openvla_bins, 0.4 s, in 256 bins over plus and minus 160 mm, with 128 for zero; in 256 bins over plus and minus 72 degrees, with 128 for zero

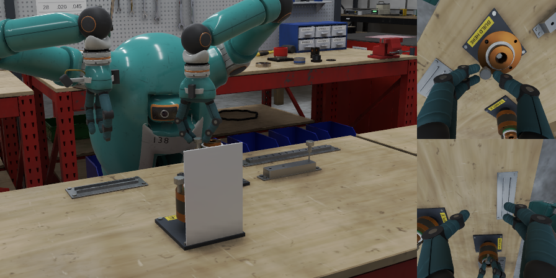R -240 -20 1247, 1 97 25, -45 -21 87, 61, tips 0 -40 146, 12 38 147, -12 38 147. L -24 -7 1354, 2 97 25, 93 8 -35, 22, tips 0 20 145, 12 -19 146, -12 -19 147. Base. Camera 1320, -2 -97 -26

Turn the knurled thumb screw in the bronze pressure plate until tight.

128 128 128 128 128 128 124 128 128 128 128 128 128 128 128 128 128 127 129 127 57 109 24 128 124 128 128 132 128 128 133 128 128 128 128
